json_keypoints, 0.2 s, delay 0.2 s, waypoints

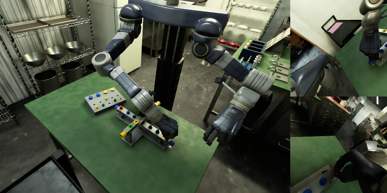R 421 210 926, 0 5 -100, -36 93 5, 4, tips 14 37 125, 24 55 125, 6 57 126, -10 43 56, -22 42 51. L 442 378 1059, 0 -1 -100, -94 35 -1, 37, tips 15 -21 125, 23 -72 125, 6 -73 125, -10 -40 66, -21 -39 60. Base. Camera 881 301 1527, -69 -33 -64, -48 88 6
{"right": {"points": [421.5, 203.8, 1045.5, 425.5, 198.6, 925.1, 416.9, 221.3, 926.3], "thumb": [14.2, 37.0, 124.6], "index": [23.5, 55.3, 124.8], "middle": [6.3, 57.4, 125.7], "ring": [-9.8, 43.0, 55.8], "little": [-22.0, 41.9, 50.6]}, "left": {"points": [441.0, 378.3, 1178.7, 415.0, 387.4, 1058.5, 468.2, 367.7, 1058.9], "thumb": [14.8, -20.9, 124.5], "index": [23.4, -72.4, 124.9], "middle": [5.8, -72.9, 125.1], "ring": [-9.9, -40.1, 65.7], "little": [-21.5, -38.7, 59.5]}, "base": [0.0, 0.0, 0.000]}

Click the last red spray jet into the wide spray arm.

{"right": {"points": [421.1, 204.4, 1048.8, 424.2, 200.0, 928.5, 417.1, 218.7, 929.3], "thumb": [16.1, 60.2, 115.5], "index": [21.4, 46.2, 121.1], "middle": [5.5, 43.7, 119.0], "ring": [-9.9, 43.2, 55.7], "little": [-20.9, 40.2, 52.0]}, "left": {"points": [441.2, 376.9, 1178.7, 415.1, 387.1, 1058.6, 468.8, 366.8, 1058.9], "thumb": [14.8, -20.3, 124.5], "middle": [5.7, -73.4, 126.0], "ring": [-9.9, -40.0, 65.4], "little": [-21.2, -38.7, 59.5]}, "base": [0.4, 0.0, 0.000]}
